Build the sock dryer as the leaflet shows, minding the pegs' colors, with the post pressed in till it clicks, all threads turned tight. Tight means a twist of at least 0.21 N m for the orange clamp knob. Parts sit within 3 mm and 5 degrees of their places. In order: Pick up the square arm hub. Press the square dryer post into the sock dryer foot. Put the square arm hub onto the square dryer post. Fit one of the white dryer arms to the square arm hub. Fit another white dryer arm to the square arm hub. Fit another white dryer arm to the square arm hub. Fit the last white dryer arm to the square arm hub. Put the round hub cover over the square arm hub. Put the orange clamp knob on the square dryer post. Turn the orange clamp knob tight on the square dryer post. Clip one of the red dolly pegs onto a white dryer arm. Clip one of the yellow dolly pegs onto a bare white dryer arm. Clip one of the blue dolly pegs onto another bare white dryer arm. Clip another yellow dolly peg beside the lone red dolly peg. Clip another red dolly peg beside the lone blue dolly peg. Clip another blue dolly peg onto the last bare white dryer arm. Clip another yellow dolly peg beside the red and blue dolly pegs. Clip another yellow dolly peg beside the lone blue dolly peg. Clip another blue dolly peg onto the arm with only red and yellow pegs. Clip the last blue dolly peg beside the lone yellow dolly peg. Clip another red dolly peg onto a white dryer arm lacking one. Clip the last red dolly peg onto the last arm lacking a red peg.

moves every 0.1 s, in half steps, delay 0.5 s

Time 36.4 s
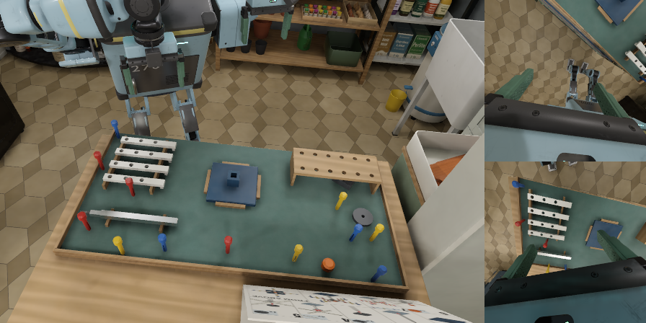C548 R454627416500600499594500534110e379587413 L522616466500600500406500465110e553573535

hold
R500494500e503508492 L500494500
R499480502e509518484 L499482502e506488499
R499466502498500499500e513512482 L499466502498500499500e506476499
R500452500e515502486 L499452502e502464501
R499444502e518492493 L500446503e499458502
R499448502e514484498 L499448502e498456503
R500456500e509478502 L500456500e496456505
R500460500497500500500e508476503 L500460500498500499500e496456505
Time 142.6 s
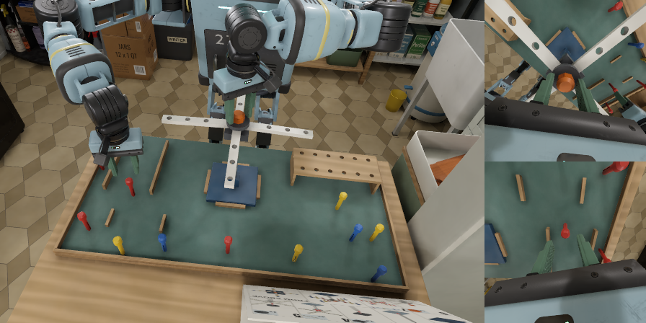C548 R435668382499600500402499481042e393601445 L506628395501600499421500438040e579578419

L500498500499390502500
L500500500500390500500e494474511
L500500500500392500500
L499500502500392500500
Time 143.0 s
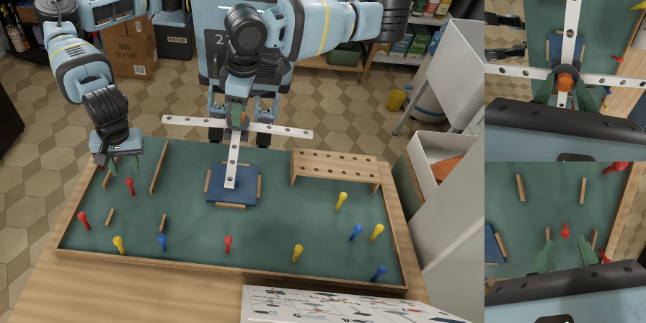C548 R435668382499600500402499481042e393602445 L506629395501600499492499400040e579574421

L499502502500390500500
L500500500500390500500
L500498500500392500500
L500500500500390500500e490470517
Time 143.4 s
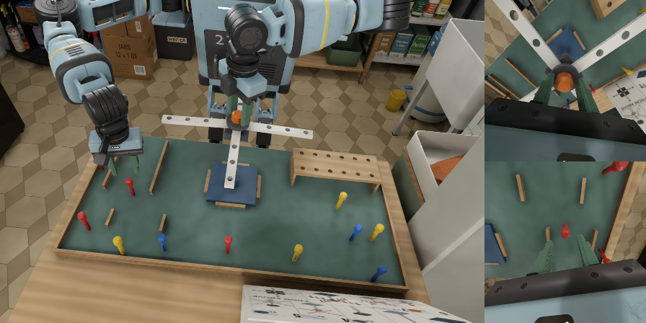C548 R435668382499600500402499481042e393602445 L506628395501600499568499426040e578569423

L500500500500392500500
L500500500500392500500
L500502500500400500500
L500500500500414500500
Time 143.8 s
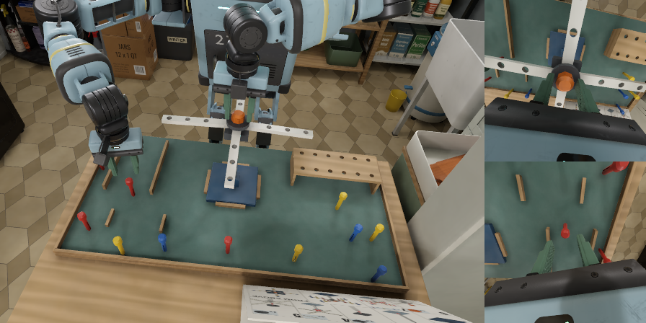C548 R435668382499600500402499481042e393602445 L506628395501600499600499499040e576565425

L500500500500444500500
L500500500500478500480
hold
hold
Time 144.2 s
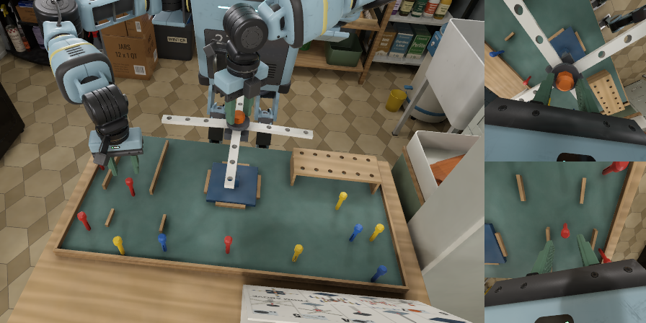C548 R435668382499600500402499481042e393601445 L506628395501600499569500572040e574559429

hold
L500500500500502500500
L500500500500524500500
L500500500500554500500
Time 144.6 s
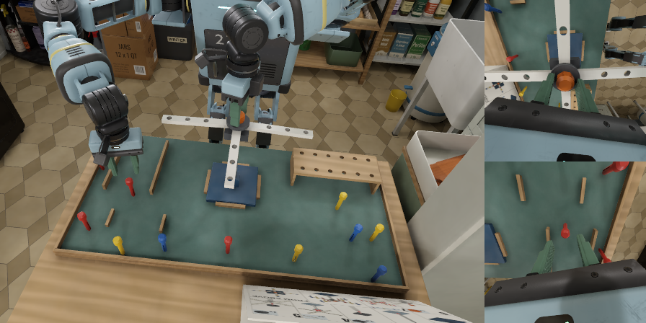C548 R435668382499600500402499481042e393601445 L506629395501600499532501595032e572556430

L500500500500582500500
L500500500500600500500e514520488
L500498500500606500500
L500498500500608500500
L502498501500610500500
